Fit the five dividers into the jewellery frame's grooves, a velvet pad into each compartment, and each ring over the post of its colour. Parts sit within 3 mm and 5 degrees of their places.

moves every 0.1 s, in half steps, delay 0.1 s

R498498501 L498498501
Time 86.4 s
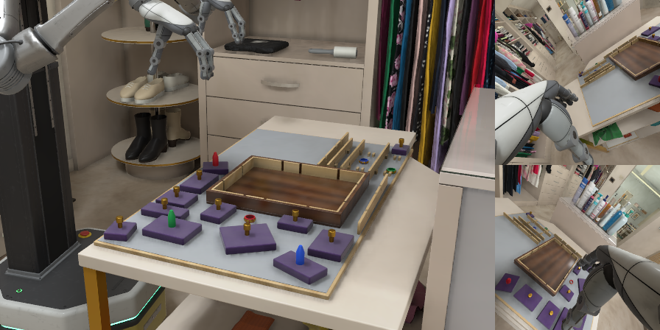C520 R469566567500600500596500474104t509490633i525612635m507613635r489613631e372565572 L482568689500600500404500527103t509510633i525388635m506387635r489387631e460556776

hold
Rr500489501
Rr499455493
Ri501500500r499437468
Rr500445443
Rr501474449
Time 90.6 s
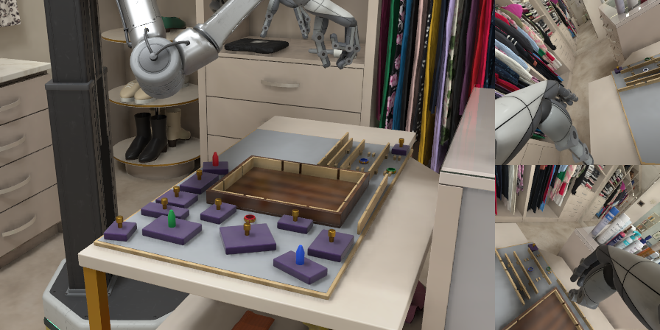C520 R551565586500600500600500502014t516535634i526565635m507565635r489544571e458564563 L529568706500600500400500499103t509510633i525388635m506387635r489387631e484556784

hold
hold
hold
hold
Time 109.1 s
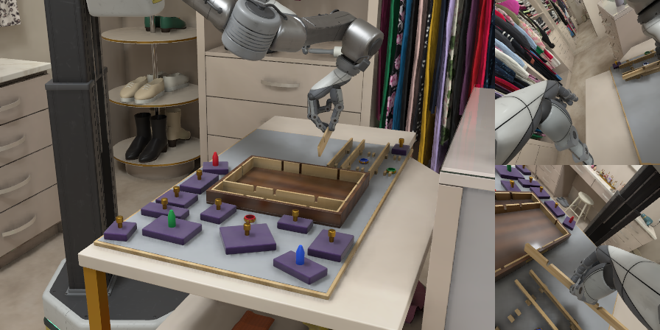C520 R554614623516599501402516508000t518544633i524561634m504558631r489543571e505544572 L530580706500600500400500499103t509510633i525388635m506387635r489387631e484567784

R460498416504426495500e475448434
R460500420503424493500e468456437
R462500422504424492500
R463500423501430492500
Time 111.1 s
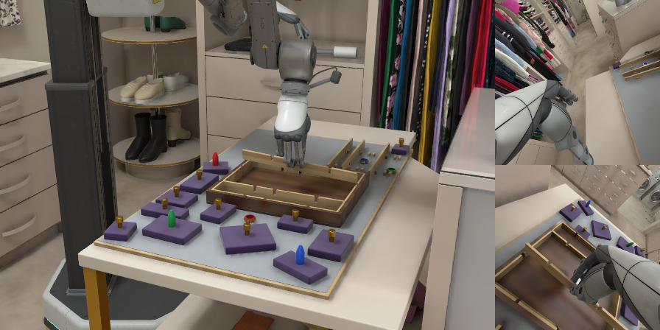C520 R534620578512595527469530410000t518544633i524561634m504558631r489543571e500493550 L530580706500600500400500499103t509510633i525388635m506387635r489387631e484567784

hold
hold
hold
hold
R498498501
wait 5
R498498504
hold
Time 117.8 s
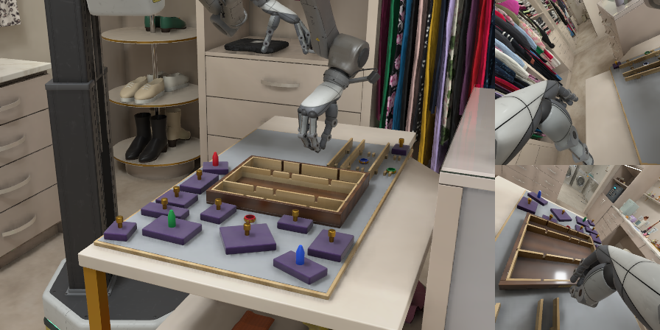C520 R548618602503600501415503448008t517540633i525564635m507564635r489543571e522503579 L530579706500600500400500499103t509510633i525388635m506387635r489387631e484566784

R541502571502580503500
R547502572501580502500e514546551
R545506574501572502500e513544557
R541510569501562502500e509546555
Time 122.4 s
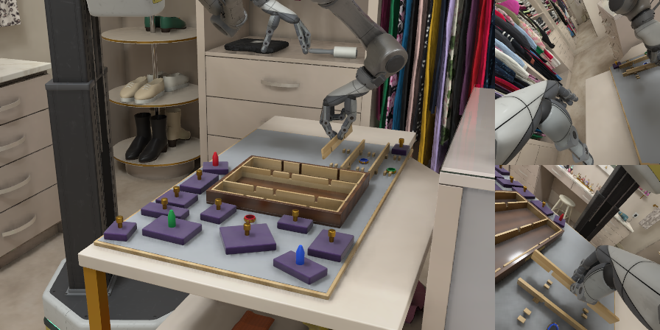C520 R561618622502600499405502530000t518547632i524562635m507560634r489543571e525514592 L530580706500600500400500499103t509510633i525388635m506387635r489387631e484567784

R424480400495500489500e459438397
R419492396495500489500e452444404
R419498393494500487500e446456411
R418502394492500486500e441460417
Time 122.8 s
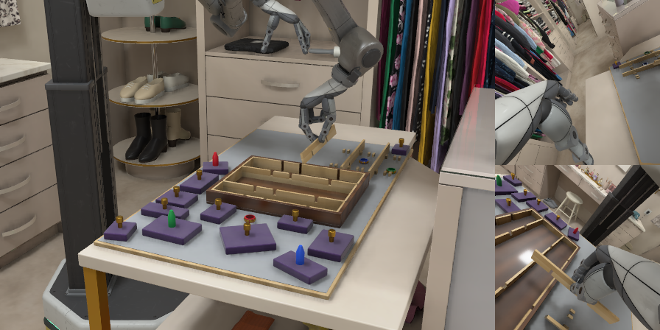C520 R545615601511599495405512530000t518547632i524562635m507560634r489543571e517500570 L530580706500600500400500499103t509510633i525388635m506387635r489387631e484567784

R419502396492500486500e440462425
R422504401494498487500
R434504414494500492500
R444510432497500495500
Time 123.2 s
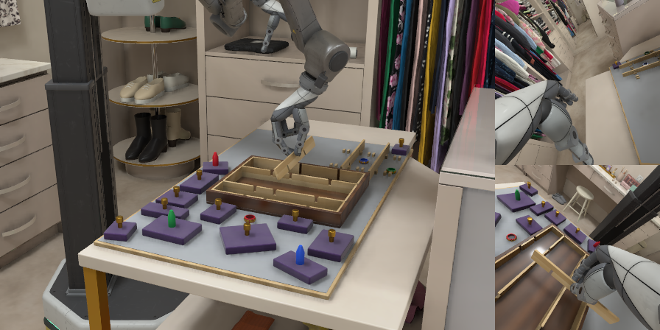C520 R530616579521597491407523529000t518547632i524562635m507560634r489543571e503492553 L530580706500600500400500499103t509510633i525388635m506387635r489387631e484566784

R465514458498500497500
R483516480
R494512495
R497506500
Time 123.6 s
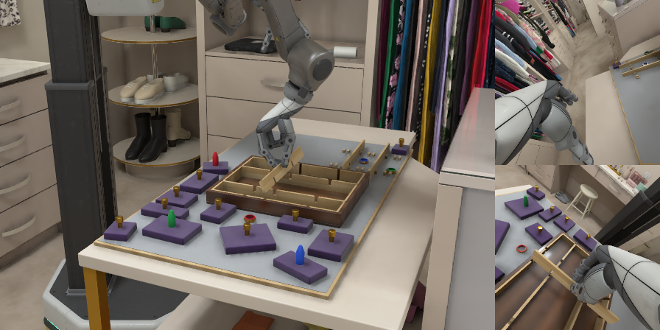C520 R524619571523597489407525529000t518547632i524562635m507560634r489543571e497492547 L530580706500600500400500499103t509510633i525388635m506387635r489387631e484566784

hold
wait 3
R498498501
hold
hold
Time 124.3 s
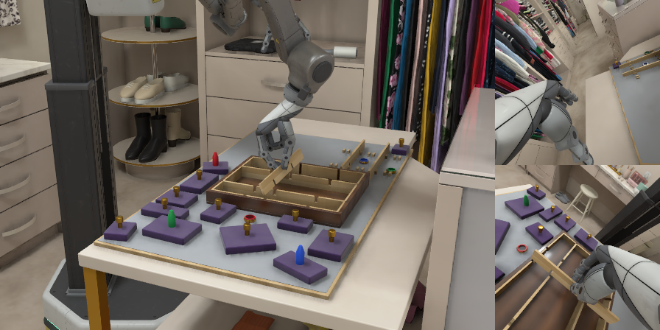C520 R524620571522597489407525529000t518547632i524562635m507560634r489543571e497493547 L530580706500600500400500499103t509510633i525388635m506387635r489387631e484566784

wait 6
R500496503
hold
hold
hold
R501498502499498506500
R506500501501494519500e531518527
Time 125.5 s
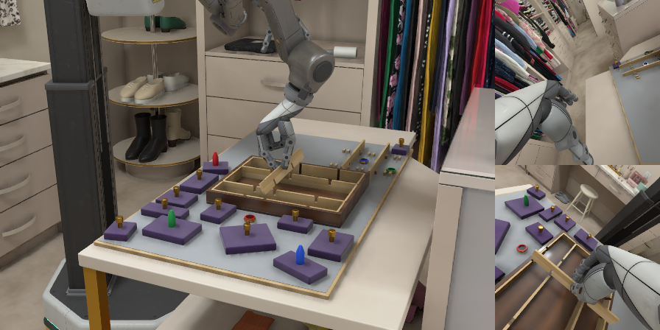C520 R524620571522597489407524529000t518547632i524562635m507560634r489543571e497493547 L530580706500600500400500499103t509510633i525388635m506387635r489387631e484566784

R505502504502494520500
R503506505501498512500
R500508503
R497508502
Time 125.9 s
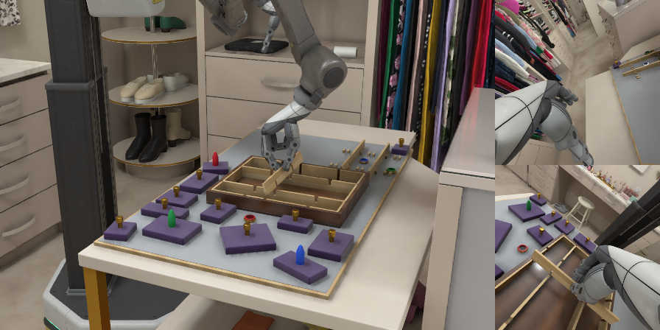C520 R525621571512599491405514526000t518547632i524562635m507560634r489543571e501496550 L530580706500600500400500499103t509510633i525388635m506387635r489387631e484567784

R498506501
R498504504498498501500
R499500506498496501500
R499498506
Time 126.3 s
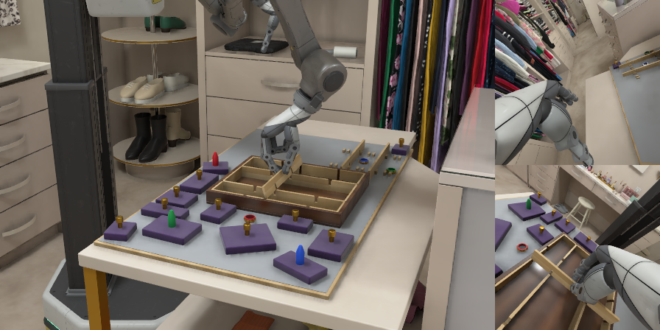C520 R524623572511599490404514525000t518547632i524562635m507560634r489543571e502497551 L530580706500600500400500499103t509510633i525388635m506387635r489387631e484567784

hold
R498500504502500499500
R498502504503500498500
R498502501504502502500
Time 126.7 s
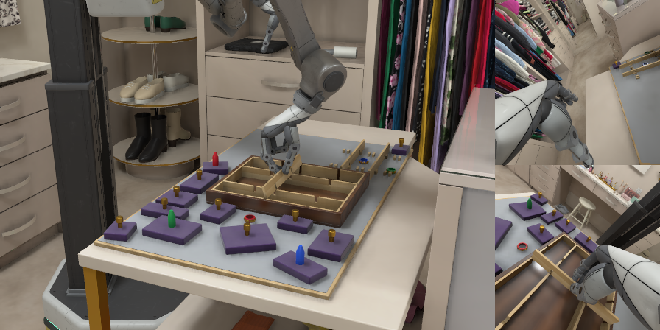C520 R524623572512599491404514525000t518547632i524563635m507560633r489543571e502497552 L530580706500600500400500499103t509510633i525388635m506387635r489387631e484567784

R498500501506504508500
R503502498508504519500
R508504494511502526500
R509504496513500532500e531554537
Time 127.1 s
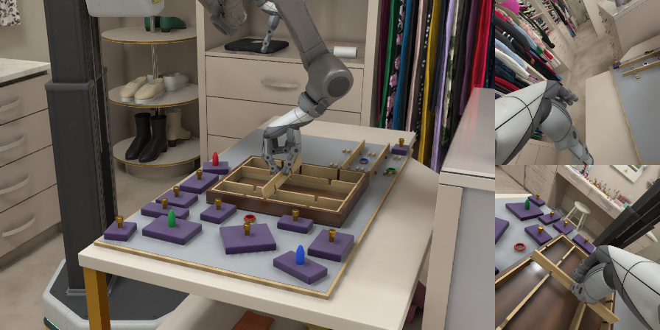C520 R525624572503600496404504527000t518547632i524563635m507561634r489543571e503500552 L530580706500600500400500499103t509510633i525388635m506387635r489387631e484567784

R509504496513500532500e533560543
R506502498509500523500
R501500502504500509500
R497498502
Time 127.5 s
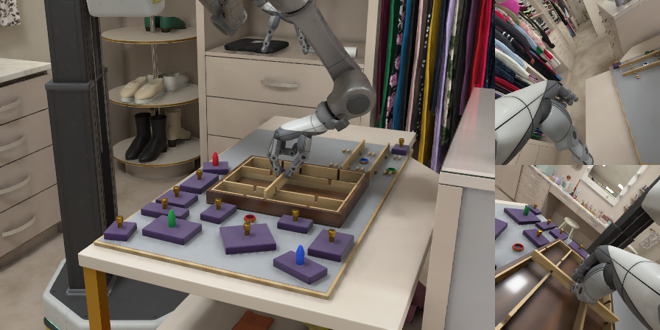C520 R526625571484599504405483527000t518547632i524562635m507561634r489543571e508510558 L530580706500600500400500499103t509510633i525388635m506387635r489387631e484567784

hold
hold
hold
R498498501
R498502501
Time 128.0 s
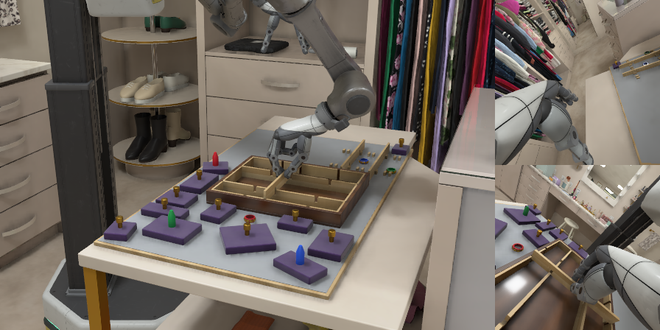C520 R526625571484599504405483526000t518547632i524562635m507561634r489543571e508511559 L530580706500600500400500499103t509510633i525388635m506387635r489387631e484567784

R498508501
R497510502
R497510502
R498510501500500500500
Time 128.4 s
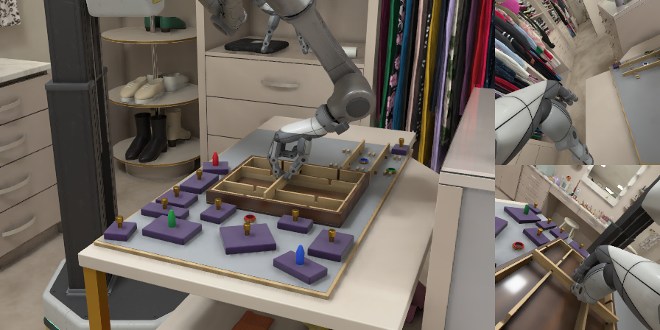C520 R526627571484599504405483526000t518547632i524562635m507561634r489543571e508512559 L530580706500600500400500499103t509510633i525388635m506387635r489387631e484567784

R498510501
R497508502
R498508501
hold
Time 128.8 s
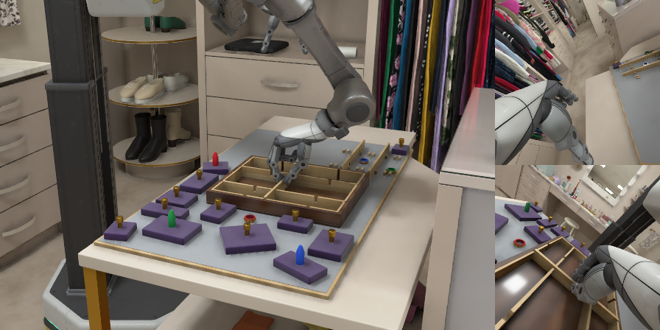C520 R526629571484599504405483526000t518547632i524562635m507561634r489543571e508515560 L530580706500600500400500499103t509510633i525388635m506387635r489387631e484567784

hold
hold
Rt500500498i500506500m500507499
Rt498489499i499506500
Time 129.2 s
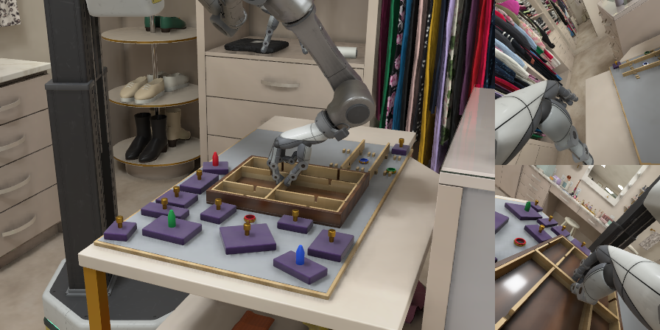C520 R526630571484599504405483526000t518547632i524563635m507561634r489543571e508515560 L530580706500600500400500499103t509510633i525388635m506387635r489387631e484567784

Rt499490498i498507500m499507499
Rt498488499i499506500m500508500
R497496502t499493502i501501500m500504501
Rt499497503i502499500m500500502
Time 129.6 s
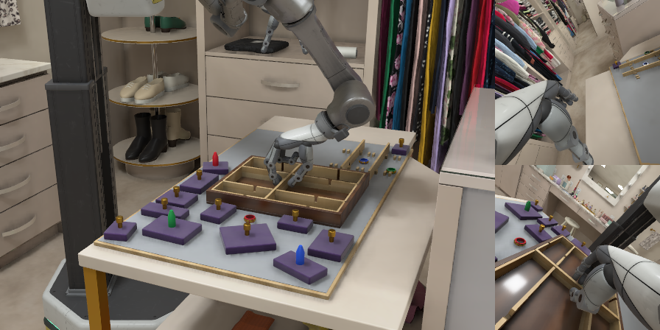C520 R526630571484599504405483526019t516536630i522571635m507570632r489543571e508516560 L530580706500600500400500499103t509510633i525388635m506387635r489387631e484567784

Rt500499504i502497501m500497502
hold
Rm500499501
hold
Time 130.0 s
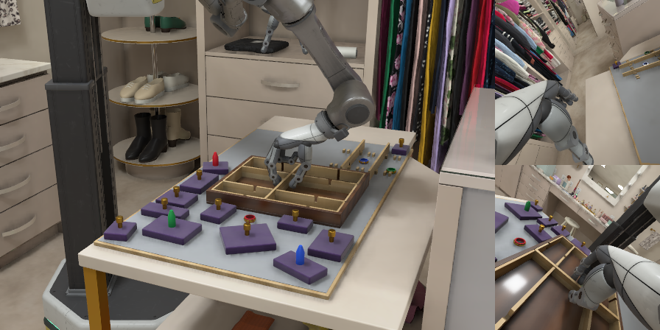C520 R526630571484599504405483526019t516533634i525568636m507568635r489543571e508515560 L530580706500600500400500499103t509510633i525388635m506387635r489387631e484567784

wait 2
Re497510500
Re482524486
Re470538475
Re463546472
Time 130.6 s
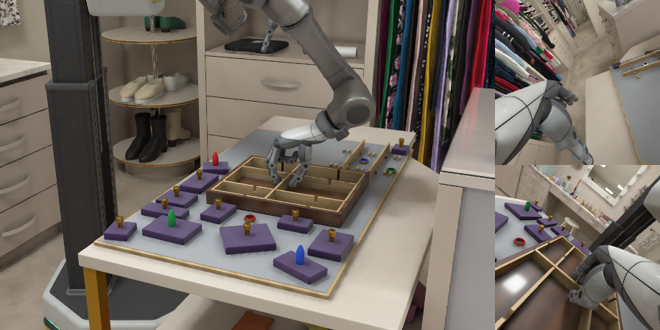C520 R526630571483599504405483526019t516534634i525568636m507569635r489543571e506517558 L530580706500600500400500499103t509510633i525388635m506387635r489387631e484566784

Re463548475
Re464550481
Re465552485
Re466552490
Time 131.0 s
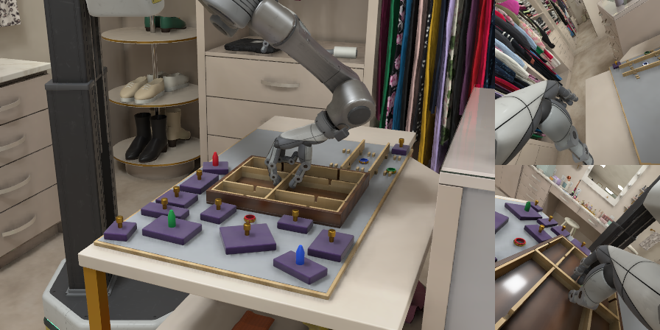C520 R526630571483599504405483526019t516534634i525568636m507569635r489543571e498526553 L530580706500600500400500499103t509510633i525388635m506387635r489387631e484567784

Re467556494
Re464558498
Re466562504
Re471560511
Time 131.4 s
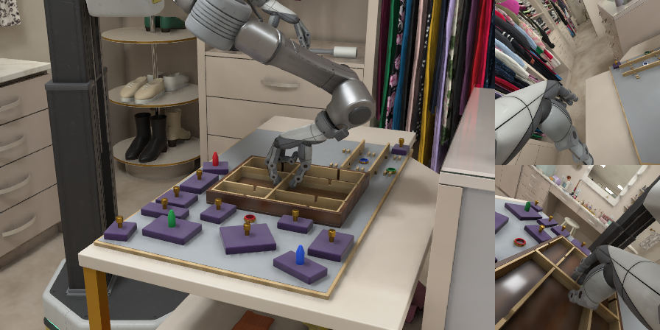C520 R526630571483599504405483526019t516534634i525568636m507569635r489543571e490536550 L530580706500600500400500499103t509510633i525388635m506387635r489387631e484567784

R500488503t500502500i501497499m500497500e477540506
R500468503t500506499i500495499m500497499r500500499e487508495
R509456509500510500500t500501500i501498500m500499500r500500501
R524456520500526503500t500503500i500499500m500499500r500500501
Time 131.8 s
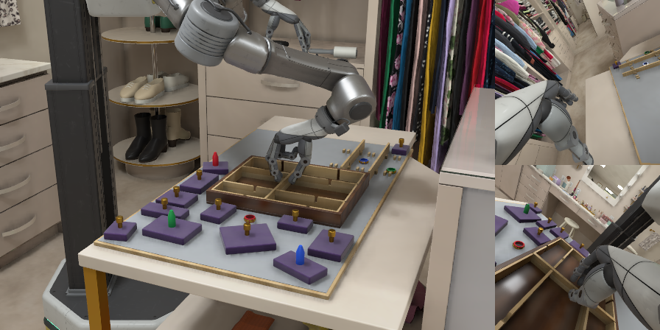C520 R526626571484599504405483527012t516537634i525565635m507566635r489543571e484544550 L530580706500600500400500499103t509510633i525388635m506387635r489387631e484567784

R539466531500544503500t500499500i500501500r500500501
R551476540500562503500t500499500
R552484542501572504500i500501500r500500499
R551488540501576504500
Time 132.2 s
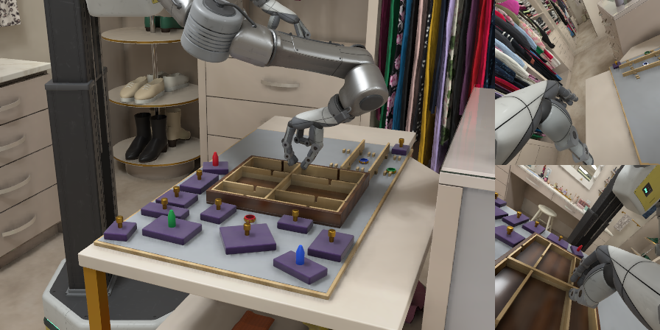C520 R535620578484598509421481559013t516536634i525565635m507566635r489543572e486542551 L530580706500600500400500499103t509510633i525388635m506387635r489387631e484567784

R548492537500576503500
R545494536500578503500e482502488
R542494534500578503500
R540496533497576502500
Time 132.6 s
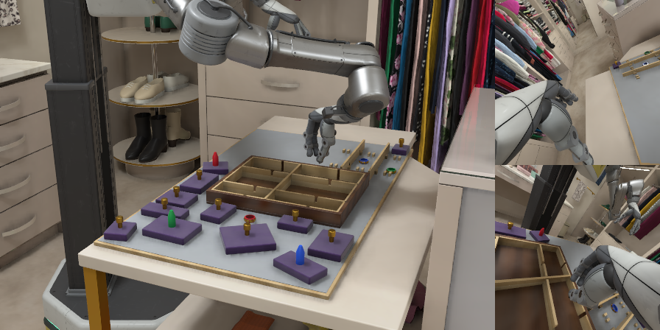C520 R545619586487598516464480591014t516536634i525566635m507566635r489543571e485543550 L530580706500600500400500499103t509510633i525388635m506387635r489387631e484567784

R540496533497576502500
R540496533497578502500
R540498533497578502500e458498476
R539500534495578503500e467492477
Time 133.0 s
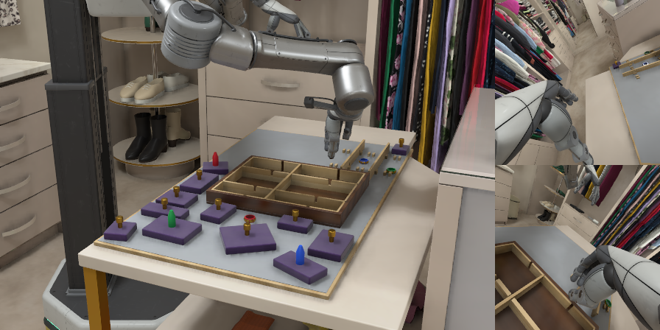C520 R555618592494598518518483597014t516536634i525566635m507566635r489543571e477544545 L530580706500600500400500499103t509510633i525388635m506387635r489387631e484567784

R539500534492578503500
R537498535492576503500
R537498538494574502500e479534508
R539498541494572502500e474576533
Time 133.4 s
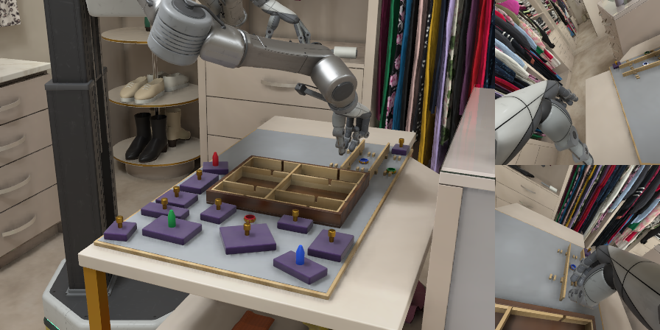C520 R563619598498599515567490574014t516536634i525566635m507566635r489543571e472542541 L530580706500600500400500499103t509510633i525388635m506387635r489387631e484567784

R540498543494574502500e480602558
R545498542491576501500
R547500542490576503500
R551502545488578504500
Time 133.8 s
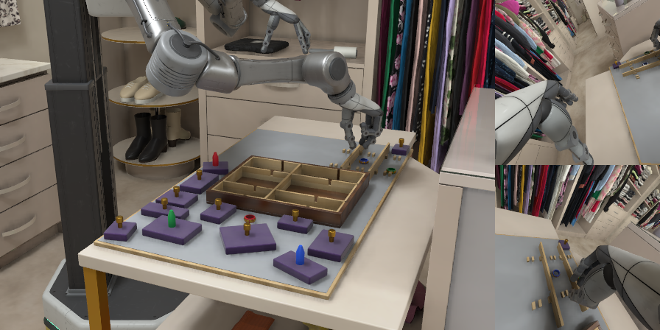C520 R573619606501599510595496530014t516536634i525566635m507566635r489543571e469559552 L530580706500600500400500499103t509510633i525388635m506387635r489387631e484567784

R554504545488574504500
R551508545488564504500
R542510539490548503500
R526512526491530501500
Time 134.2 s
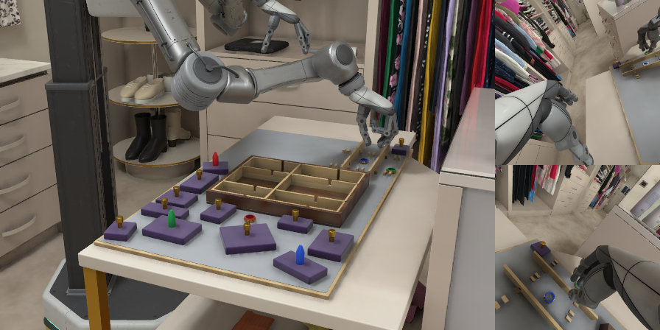C520 R584620614500600503598500482014t516536634i525566635m507566635r489543571e477574575 L530580706500600500400500499103t509510633i525388635m506387635r489387631e484567784

R513512515494516499500
R506508508497508500500
R501504504
hold
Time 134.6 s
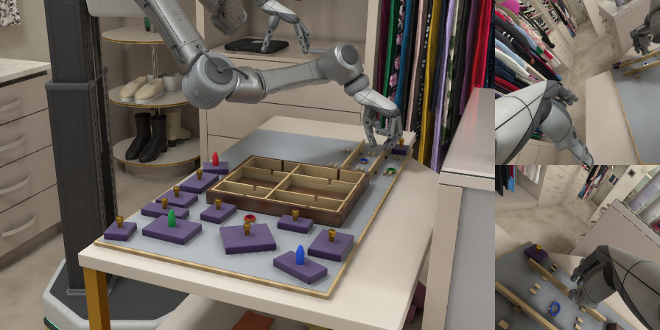C520 R587623617500600501595500470014t516536634i525566635m507566635r489543571e482576585 L530580706500600500400500499103t509510633i525388635m506387635r489387631e484567784

hold
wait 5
R499498498
hold
hold
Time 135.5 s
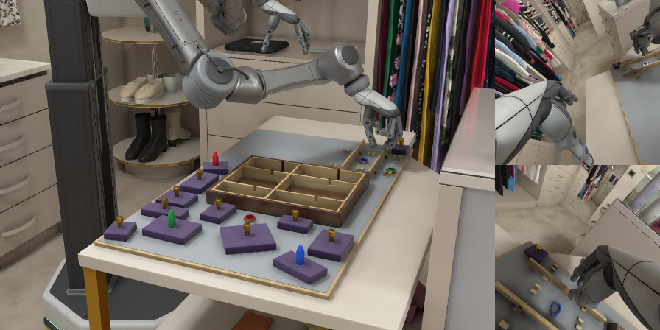C520 R587623617500600500596500470014t516536634i525566635m507566635r489543571e483576585 L530580706500600500400500499103t509510633i525388635m506387635r489387631e484567784

R497498500
hold
R497500500
R498512501
R498528501
R498534501
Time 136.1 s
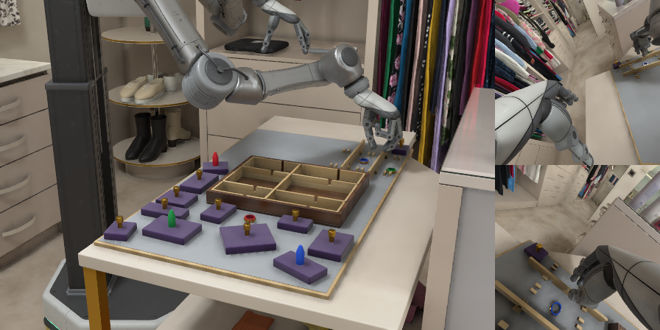C520 R587625617500600500596500471014t516536634i525566635m507566635r489543571e482576585 L530580706500600500400500499103t509510633i525388635m506387635r489387631e484567784

R497532500
R497518500
R497506500
hold
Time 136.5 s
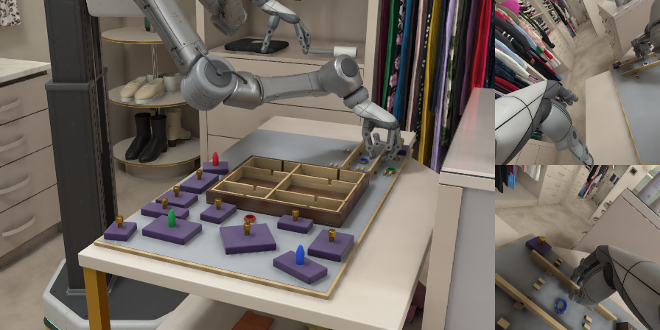C520 R587630617500600500596500471014t516536634i525566635m507566635r489543571e482577587 L530580706500600500400500499103t509510633i525388635m506387635r489387631e484567784

hold
Rt501504500i499494499m500495500
Rt504523493i498487495m499487494
Rt504523493i498487495
Rt505524491i498487494m499488493
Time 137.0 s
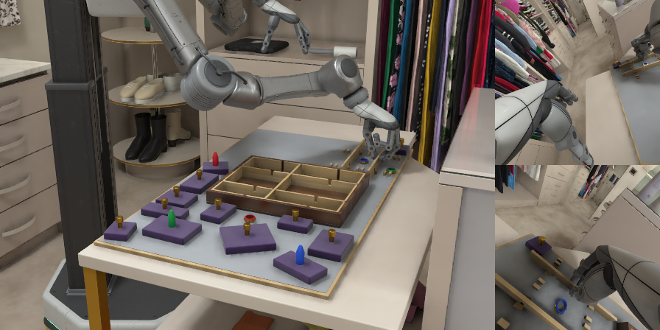C520 R587631617500600500596500470000t517543633i524560634m506559633r489543571e481577587 L530580706500600500400500499103t509510633i525388635m506387635r489387631e484567784

Rt506527487m499488492
Rt506528486
Rt506527486m500488493
hold
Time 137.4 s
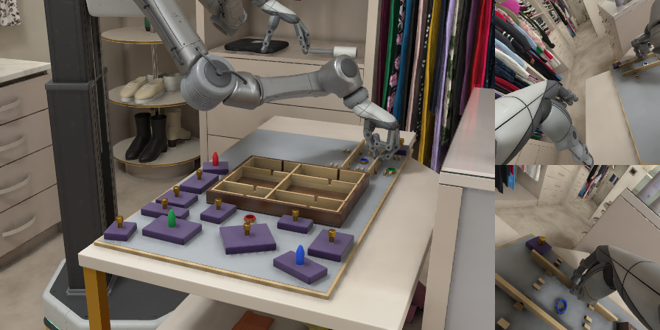C520 R587631617500600500596500470000t518544633i525560634m504558632r489543571e481577587 L530580706500600500400500499103t509510633i525388635m506387635r489387631e484567784

Rt505526487i498486494
hold
hold
R498474501
R496450498499500498500e508488484
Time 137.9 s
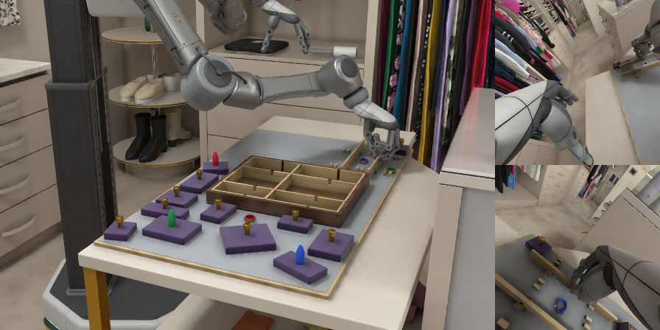C520 R587630617500600500596500470000t518544633i525560634m505558632r489543571e481577587 L530580706500600500400500499103t509510633i525388635m506387635r489387631e484567784

R488436486
R474440470498500497500
R451454441496500491500
R431468417495500486500
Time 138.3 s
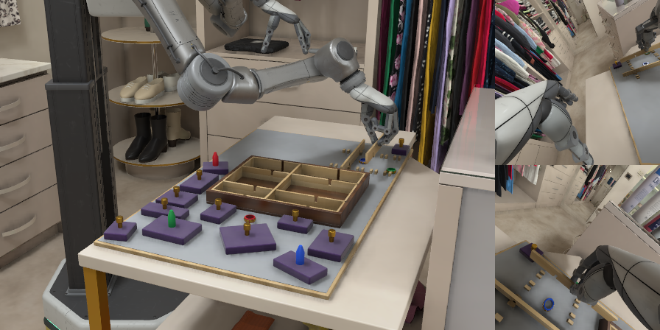C520 R584618612503600499596497470000t518544633i525560634m505558632r489543571e480576581 L530580706500600500400500499103t509510633i525388635m506387635r489387631e484567784

R418486401493500483500
R414494397491500480500e386496422
R414502397491500480500e379490426
R414502397491500477500e374486437
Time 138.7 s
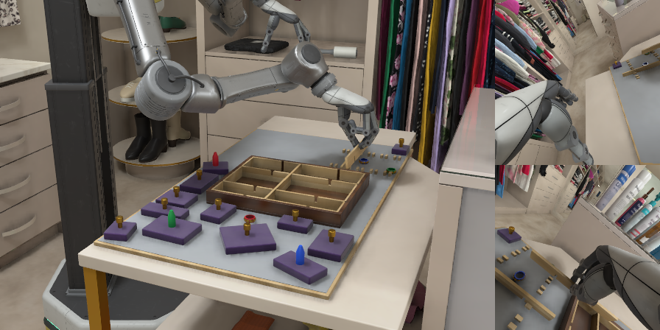C520 R568615592516599493594483471000t518544633i525560634m505558632r489543571e459576565 L530580706500600500400500499103t509510633i525388635m506387635r489387631e484567784

R415506398492500479500
R417506400492498481500
R426510413492498486500
R441512431494500487500
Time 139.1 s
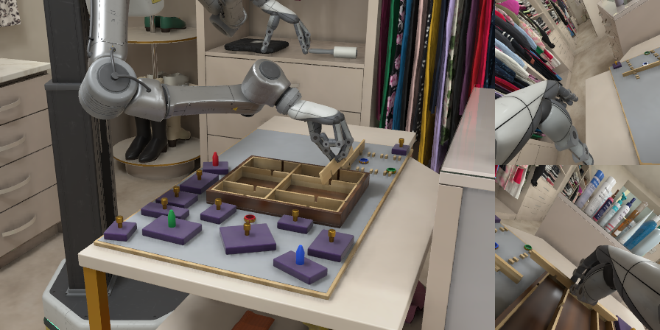C520 R551616571529595488591468473000t518544633i525560634m505558632r489543571e433573554 L530580706500600500400500499103t509510633i525388635m506387635r489387631e484567784

R463518458
R481520479
R493514493499500498500
R496506498
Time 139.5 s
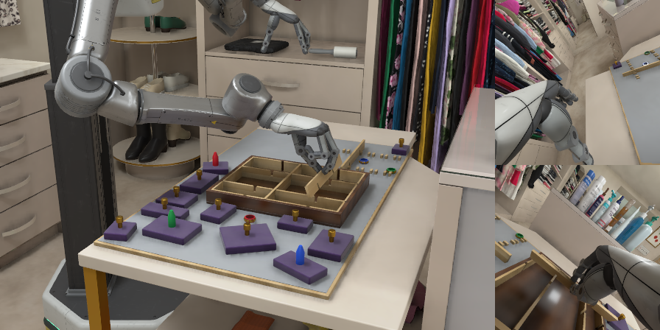C520 R545620563533593486589464474000t518544633i525560634m505558632r489543571e421572553 L530580706500600500400500499103t509510633i525388635m506387635r489387631e484567784

hold
R497498500
hold
hold
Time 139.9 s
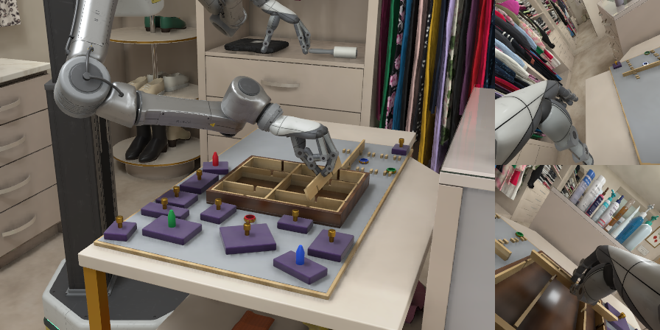C520 R545620562534593486589464474000t518544633i525560634m505558632r489543571e420572554 L530580706500600500400500499103t509510633i525388635m506387635r489387631e484567784

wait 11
R500498503502500503500
R500498503505498511500
R500500500505498514500
R498506501
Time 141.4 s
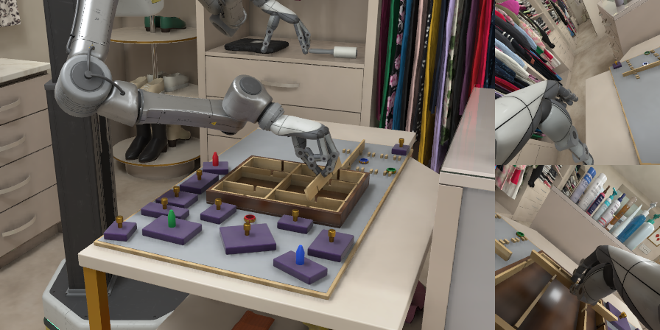C520 R545620562531594488591467473000t518544633i525560634m505558632r489543571e422571552 L530580706500600500400500499103t509510633i525388635m506387635r489387631e484567784

R498508501e507498495
R500506503
R500504503
R498504504498498501500
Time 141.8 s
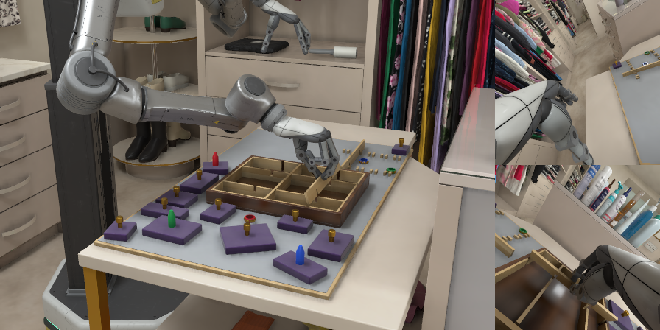C520 R545622562528595489592470474000t518544633i525560634m505558632r489543571e424569550 L530580706500600500400500499103t509510633i525388635m506387635r489387631e484567784

R496502505
R499498506500498500500
R499498506
R498500504502498499500
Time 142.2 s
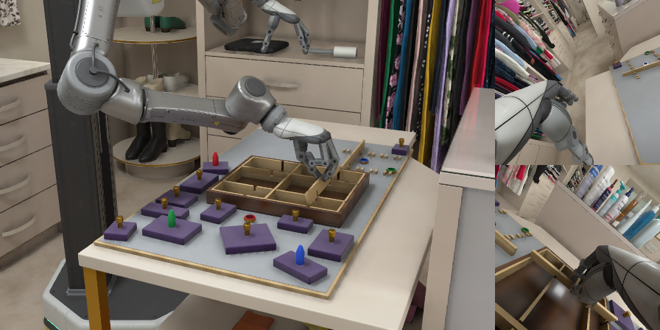C520 R545623563527596489592471475000t518544633i525560634m505558632r489543571e424569550 L530580706500600500400500499103t509510633i525388635m506387635r489387631e485567784

R497502502503500498500
R498500501504502502500
R500498500506504508500
R504498499508502519500
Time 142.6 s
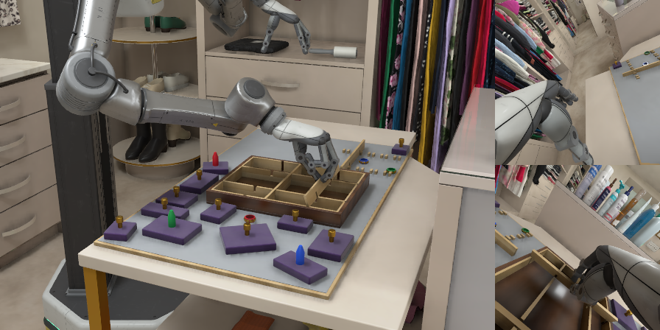C520 R545624563527596491592471474000t518544633i525561634m505558632r489543571e424569550 L530580706500600500400500499103t509510633i525388635m506387635r489387631e484567784

R509498496512502528500
R511500495514500534500
R509500496513500532500
R506496498508500521500
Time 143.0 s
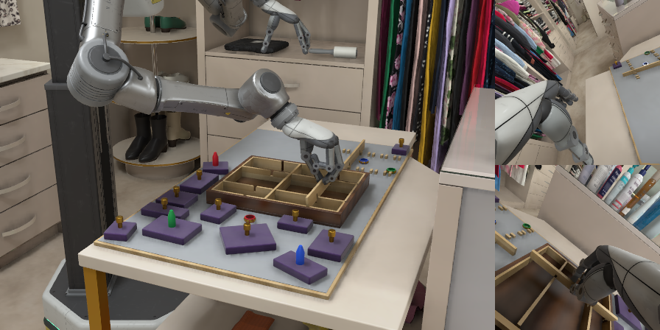C520 R546625562510600499595490471000t518544633i525560634m505558632r489543571e433562543 L530580706500600500400500499103t509510633i525388635m506387635r489387631e484567784

R500494500503500510500
hold
hold
hold
